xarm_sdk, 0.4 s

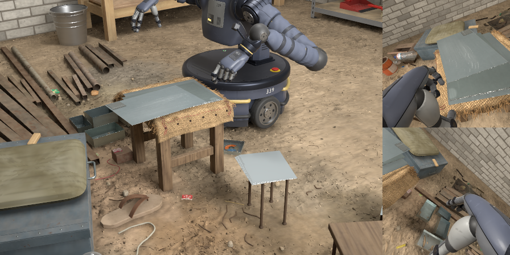R 420 -101 497, 0 0 -100, 100 0 0, 96, tips 15 -12 123, 21 106 124, 4 106 125, -13 107 122, -28 104 102. L 393 405 390, 6 -33 -94, -100 -9 -3, 38, tips 15 -11 113, 15 -83 114, 6 -44 74, -10 -40 66, -22 -39 60. Camera 1438 1768 1061, -49 -75 -45, -83 56 -3
right.set_servo_cartesian([420.1, -100.5, 496.5, 180.0, 0.0, 90.1])
right.set_gripper_position(850)
right.move_thumb(14.9, -12.1, 123.1)
right.move_index(21.1, 105.7, 124.2)
right.move_middle(4.0, 106.3, 125.3)
right.move_ring(-12.5, 106.7, 121.6)
right.move_little(-28.2, 104.4, 102.2)
left.set_servo_cartesian([392.5, 404.6, 389.6, -178.2, -19.5, -85.2])
left.set_gripper_position(334)
left.move_thumb(15.3, -10.7, 113.3)
left.move_index(15.0, -83.1, 114.3)
left.move_middle(6.0, -43.6, 74.4)
left.move_ring(-9.9, -40.0, 66.3)
left.move_little(-21.6, -39.4, 60.1)

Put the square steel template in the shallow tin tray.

right.set_servo_cartesian([420.2, -100.5, 496.4, 180.0, 0.0, 90.1])
left.set_servo_cartesian([459.0, 370.9, 387.8, -177.4, -21.2, -68.6])
left.set_gripper_position(335)
left.move_thumb(15.0, -10.5, 113.0)
left.move_middle(6.0, -43.7, 74.8)
left.move_ring(-9.9, -40.1, 66.7)
left.move_little(-21.5, -39.5, 60.2)
